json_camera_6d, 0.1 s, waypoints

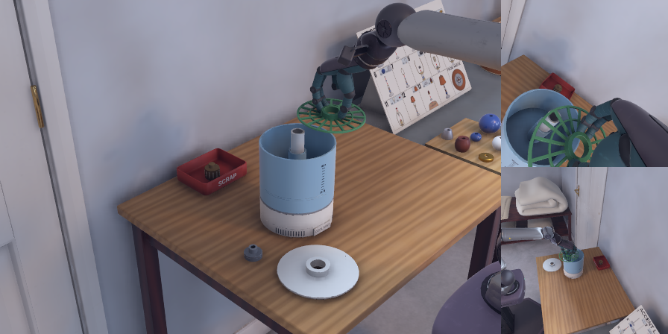R 165 -119 1355, -2 83 56, -69 -41 59, 35, tips 15 22 124, 24 72 125, 7 71 125, -10 42 56, -22 42 51. Base. Camera 867, -2 -86 -52
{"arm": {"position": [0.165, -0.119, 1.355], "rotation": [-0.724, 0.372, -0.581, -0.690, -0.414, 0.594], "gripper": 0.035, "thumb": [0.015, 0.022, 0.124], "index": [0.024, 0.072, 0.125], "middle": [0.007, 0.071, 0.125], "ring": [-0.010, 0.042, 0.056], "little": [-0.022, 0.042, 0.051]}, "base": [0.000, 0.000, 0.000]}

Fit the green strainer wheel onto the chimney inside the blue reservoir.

{"arm": {"position": [0.098, -0.099, 1.364], "rotation": [-0.723, 0.373, -0.581, -0.690, -0.428, 0.584], "gripper": 0.020, "thumb": [0.016, 0.039, 0.121], "index": [0.023, 0.063, 0.124], "middle": [0.006, 0.063, 0.123], "ring": [-0.011, 0.042, 0.056], "little": [-0.022, 0.042, 0.051]}, "base": [0.000, 0.001, 0.001]}
